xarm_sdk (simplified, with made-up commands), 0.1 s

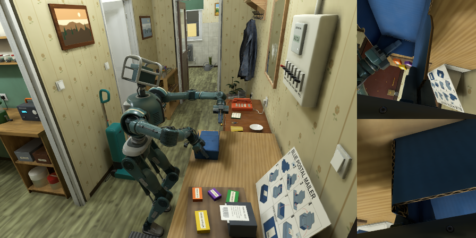R 473 -118 31, 59 1 -81, -2 100 0, 8. L 546 97 176, 0 -78 -63, 100 1 -1, 2. Base. Camera 587 -1223 856, -23 87 -44, 97 22 -7
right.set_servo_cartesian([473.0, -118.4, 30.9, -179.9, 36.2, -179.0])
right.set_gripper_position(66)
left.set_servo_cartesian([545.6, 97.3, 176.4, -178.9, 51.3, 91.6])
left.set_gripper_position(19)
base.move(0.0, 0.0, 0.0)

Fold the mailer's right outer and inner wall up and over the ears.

right.set_servo_cartesian([474.2, -117.4, 26.4, -179.9, 36.5, -179.5])
right.set_gripper_position(0)
left.set_servo_cartesian([546.8, 99.1, 176.4, -178.4, 50.9, 91.9])
left.set_gripper_position(117)
